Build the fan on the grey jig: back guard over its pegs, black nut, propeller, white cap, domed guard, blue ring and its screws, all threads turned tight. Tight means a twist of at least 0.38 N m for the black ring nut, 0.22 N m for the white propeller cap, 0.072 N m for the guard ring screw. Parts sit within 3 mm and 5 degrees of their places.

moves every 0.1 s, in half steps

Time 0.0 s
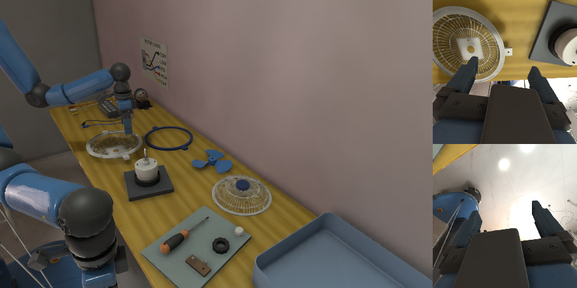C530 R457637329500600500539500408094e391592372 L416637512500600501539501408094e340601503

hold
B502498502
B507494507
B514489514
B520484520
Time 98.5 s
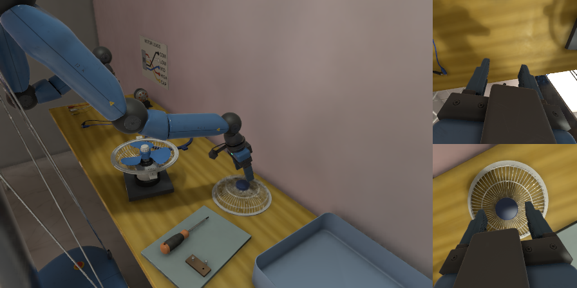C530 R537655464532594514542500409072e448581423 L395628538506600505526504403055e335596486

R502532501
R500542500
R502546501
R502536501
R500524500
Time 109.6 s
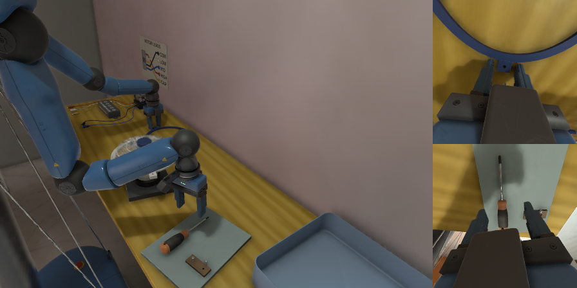C530 R491651410507600501585495448068e412619403 L426678596500600500425500433040e378594538

hold
L500500500
L500500500
hold
L500498500500500500460
hold
L500500500
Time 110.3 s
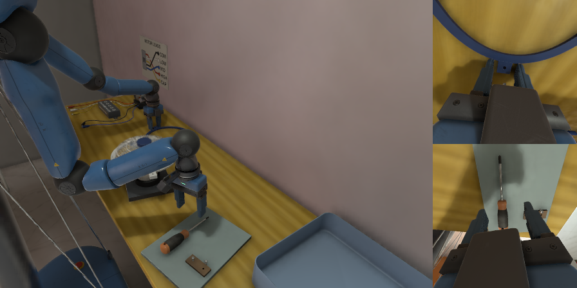C530 R491651410507600501585495448068e412619403 L426679596500600500425500433040e378593538

hold
hold
hold
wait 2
L500498500
R498490499e498490499 L500490500e500490500
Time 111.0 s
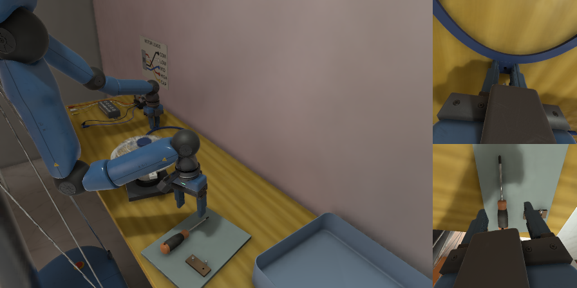C530 R491651410507600501585495448068e412619403 L426679596500600500425500433023e378593538

R498474499e498474499 L500474500e500474500
R500460500e500462500 L500460500e500462500
R500452500e503458499 L499450497e498464496
R498450499e503458499 L499448497e496464495
R498454499e500460500 L498454499e498462499
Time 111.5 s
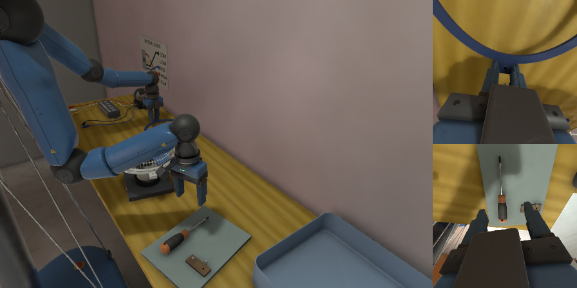C530 R491639410507600501585494448068e412609403 L426666596500600500425500433023e377585537

R500460500e500460500 L498460499e500460500
R500462500e500460500 L500462500e502458501
R500460500e500460500 L500460500e500458500
R500464500e498460499 L500462500e502458501
R501476498e496464500 L498474499e504456505
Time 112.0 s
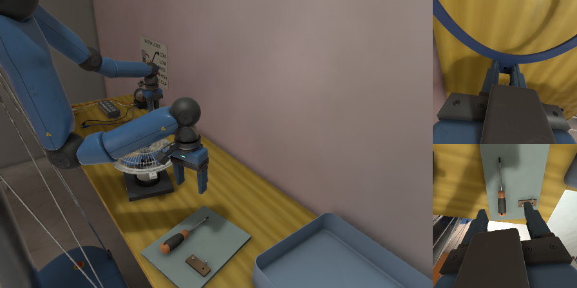C530 R491628410507600501585494448068e412598403 L426656596500600500425500433023e377573537

hold
hold
hold
hold
hold
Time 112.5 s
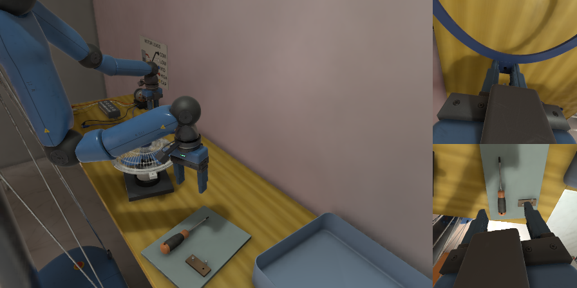C530 R491628410507600501585495448068e412596403 L426656596500600500425500433023e378570538

L502486485
L501472468498502499500
R498498499 L500458446498506499500
L501444428500508500500
L502436419500508500500
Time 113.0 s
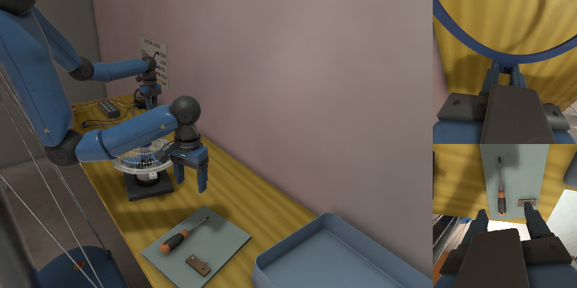C530 R491628410507600501585495448068e412596403 L426645583500600501423501437023e372580526

L504436420497508501500
L502450438497508501500
L501468456
L502474466499504502500
L501474468500504500500
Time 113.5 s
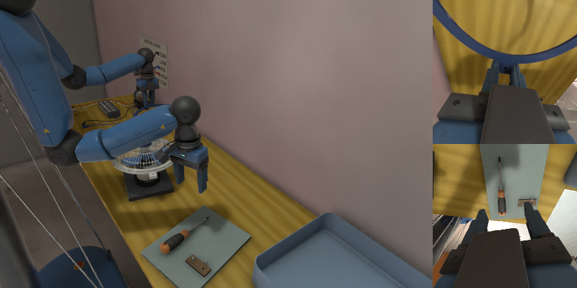C530 R491628410507600501585495448068e412596403 L427633569500600500419500441023e368586516

L500474465498504499500
L501474463498504499500
L502476462
L502480462500504500500
L500484461500506500500
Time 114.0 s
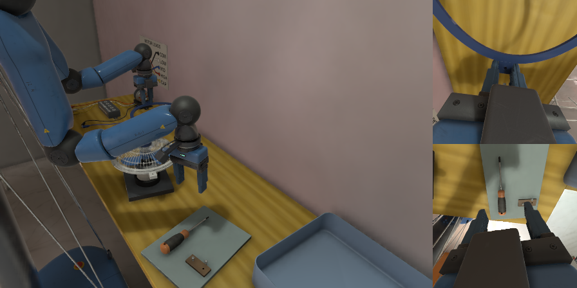C530 R491628410507600501585495448068e412596403 L427627558500600501417500444023e366588511

L501488456497504501500
L502492457497504501500
L502494457498506499500
L501496440502506497500
L504496416503508495500
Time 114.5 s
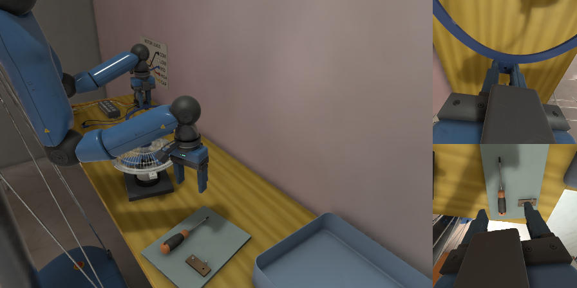C530 R491628410507600500585495448068e412596403 L428626543501600501414502449023e363591505

L504498397500512496500
L504498388499512495500
L504500388498512496500
L504502393498512499500
L503508413497510501500
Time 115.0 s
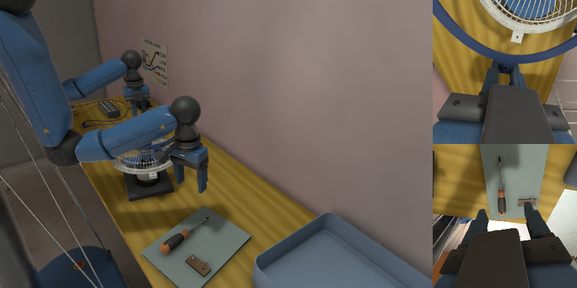C530 R491628410507600501585495448068e412596403 L429626514504600502409505459023e355594494

L503514437496506502500
L502528462497504505500
L501540479496502507500
L501542491
L501538498
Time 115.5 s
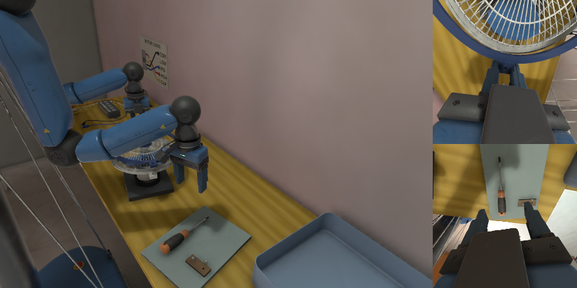C530 R491628410507600501585495448068e412596403 L430635506500600500408500461023e354595491

L500522500500500500500
hold
hold
L499506502
L499514502500502500500
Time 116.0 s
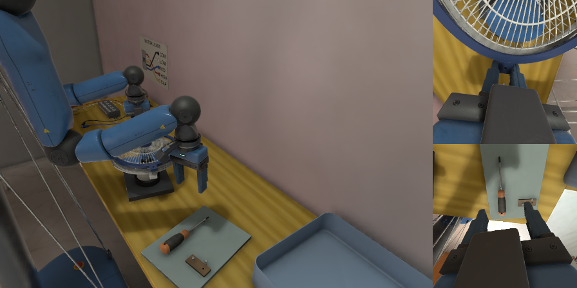C530 R491628410507600501585495448068e412596403 L429638506500600500408500461023e353595491

L498516499
L498516499
L498516499
L500516500
L500510500
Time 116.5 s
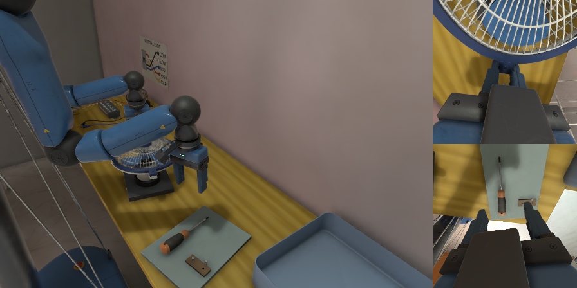C530 R491628410507600501585495448068e412596403 L430642506500600500407500462023e352595491

hold
hold
L497502501499502502500
hold
hold
L498502499
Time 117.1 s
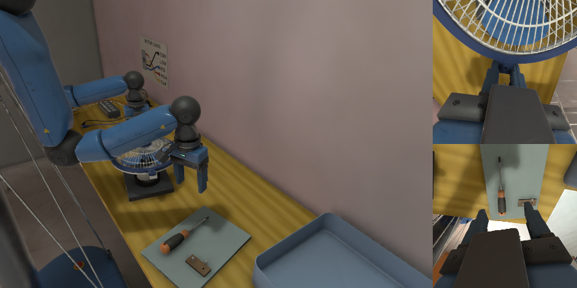C530 R491628410507600501585495448068e412596403 L429642506500600500407500463023e352595491

L498502499500500500500
hold
L498502499
hold
hold
L500500500
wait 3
L500500500500500500514
hold
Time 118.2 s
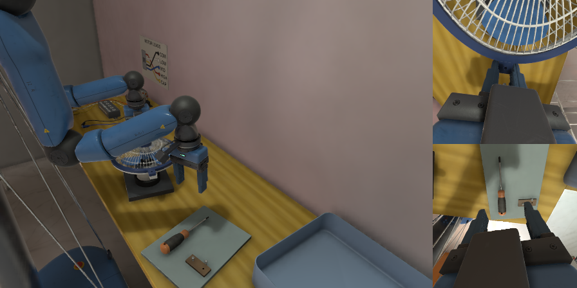C530 R491628410507600501585495448068e412596403 L429642506500600500407500463023e352595491

hold
hold
hold
hold
R502512489500508500460 L498482499
R503528476502520501460 L497462501
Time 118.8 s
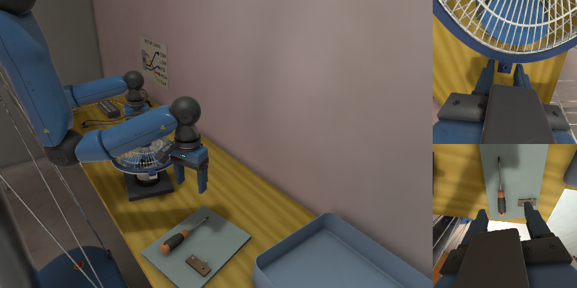C530 R491629409507600500584495446068e412596403 L429641506500600500407500463037e352595491

R504550458501534503460 L491454506500494500500
R506566443500546504500 L484454516500486500500
R507576434501554505460 L470466531500474500500
R508580432502558504469 L454482549499458497500
R507578434501556503500 L438490568499442497500
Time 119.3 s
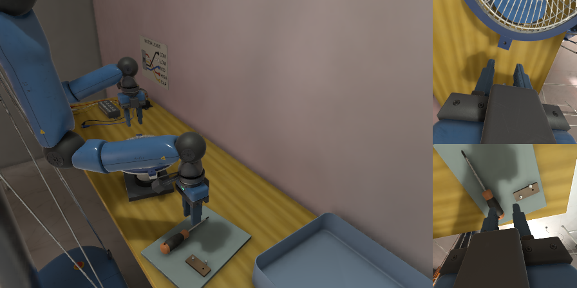C530 R493648394502600500552499415028e412596401 L423631513502600500417501444037e348596492

R506568443501550503500 L424492583501432498500
R504548458501536503500 L419494589502428497500
R505530473499522502500 L417494588502426497500
R503514488497512501500 L419494589504424498500
R499504497 L419494589504424498500
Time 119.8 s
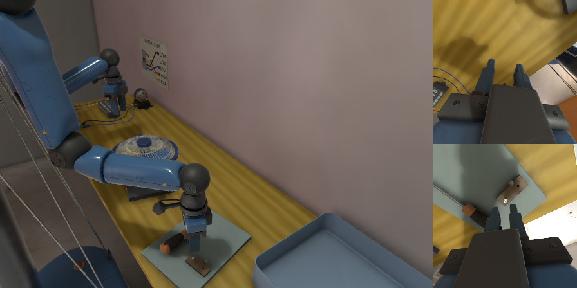C530 R494660383500600500524500403020e417595399 L400629537505600503472504404037e338596489

L422494584501428498500
L430496577501436498500
L449496558503454499500
L467498536502470501500
L484498518502484501500
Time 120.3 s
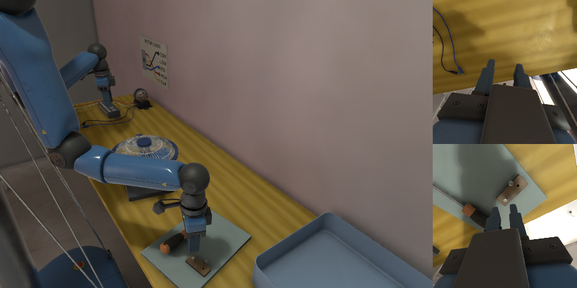C530 R494660383500600500524500403020e416595399 L384628554505600506523504403037e338596489

hold
hold
hold
R500514500
R501532498
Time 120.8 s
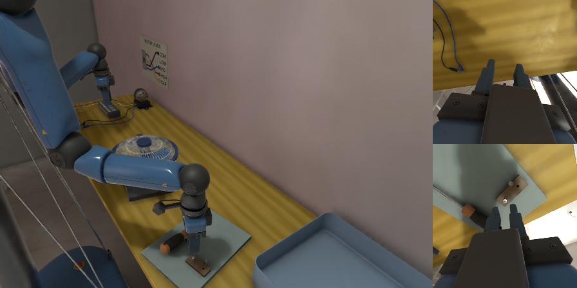C530 R494661383500600500524500403020e416595399 L383628555504600506526505403037e338596489

R501542498
R501546498
R501538498
R500526500
R500512500
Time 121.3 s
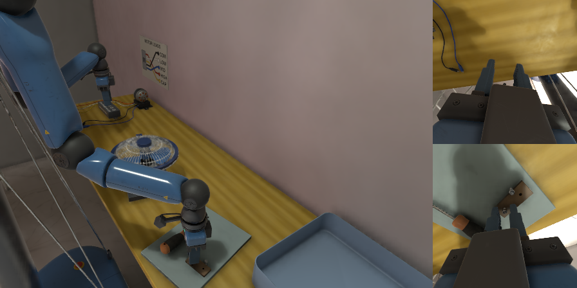C530 R495672383500600500524500403020e419595398 L383628555504600506525505403037e338596489

hold
hold
hold
R500500500500500500488 L500500500
hold
hold
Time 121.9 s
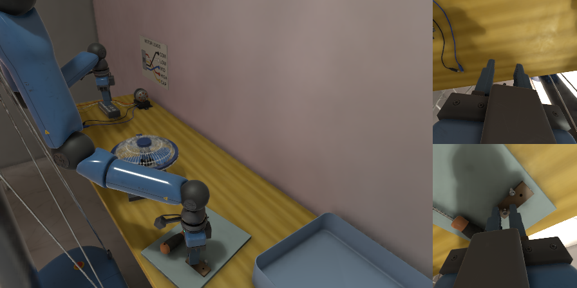C530 R495672383500600500524500403012e419595398 L383628555504600506525505403037e338596489

hold
hold
hold
R500492500501500498497
R500482500
R497474501
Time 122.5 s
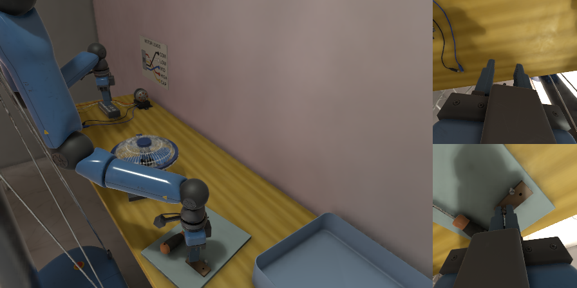C530 R495670383501600500524500403008e418595398 L383628555504600506525505403037e338596489

R498466503
R490460520499494502500
R478456540499486502500
R465450565500478500500
R454444584502472501500
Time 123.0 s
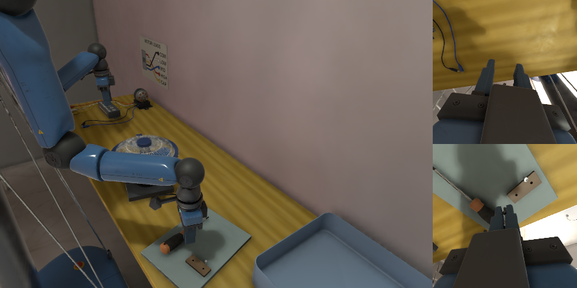C530 R490659392500600500533499406008e410596401 L383628555504600506525505403037e338596489

R449442593502470501500
R449442596500468500500
R449442596500468500500
R449442596502468501500
R451442597502468501500
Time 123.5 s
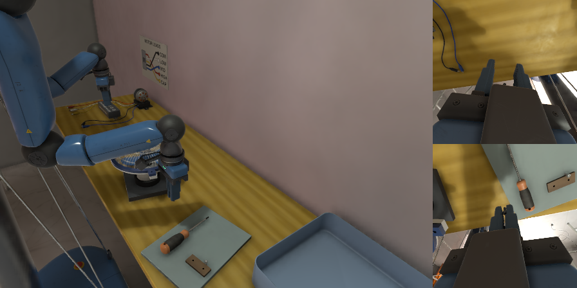C530 R476642418501600499560499420008e398596401 L383628555504600506525505403037e338596489

R450442594502468501500
R454446589503470499500
R457452579504474498500
R468464560505480496500
R480476541505486496500
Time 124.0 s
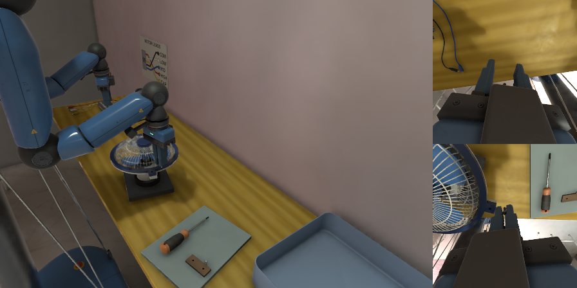C530 R464628440503600501579498438008e398596399 L383628555504600506525505403037e338596489

R480482537505488496500
R477480542506486494500
R473480549506482494500
R471482552505482496500
R477488547504486498500
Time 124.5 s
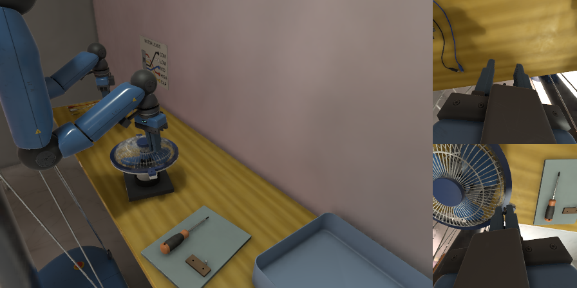C530 R457623452508599506587496450008e398596399 L383628555504600506525505403037e338596489

R482494538503488499500
R475496550502482501500
R462496571502476501500
R452498590502470501500
R447500603502466501500
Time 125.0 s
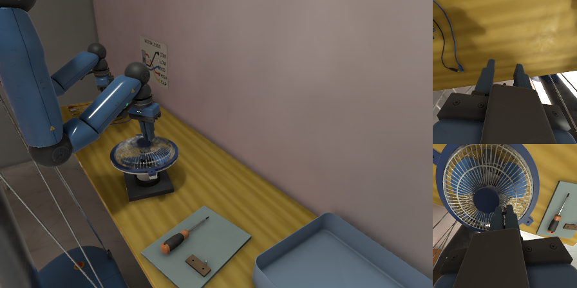C530 R448622470507599509595497469008e403596404 L383628555504600506525505403037e338596489

R445500607499464502500
R446500601497466501500
R458502582496474502500
R469504559496480502500
R479504543496484502500
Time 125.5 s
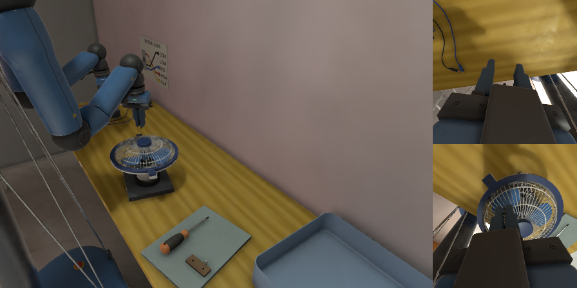C530 R435623494503600507600497496008e408594420 L383628555504600506525505403037e338596489

R482504534496488502500
R481512535493490503500
R482520538491488504500
R487526529493490503500
R491532518497494501500
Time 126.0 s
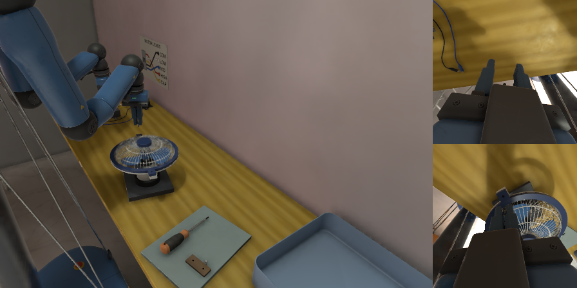C530 R430627504500600501600500507008e409592430 L383628555504600506525505403037e338596489

R495536509
R499534502
R499522497
hold
hold
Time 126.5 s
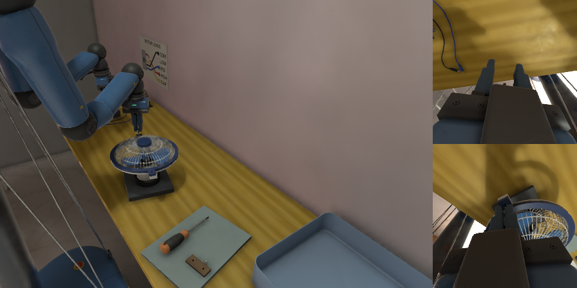C530 R429634505500600500600500508008e409592429 L383628555504600506525505403037e338596489

hold
hold
R500500500
R500504500
R502508501
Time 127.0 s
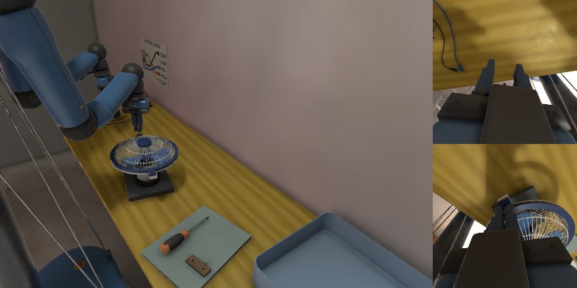C530 R429635505500600500600500508008e409592429 L383628555504600506525505403037e338596489

R502510501
R500510500
R500512500
R500512500
R501510498
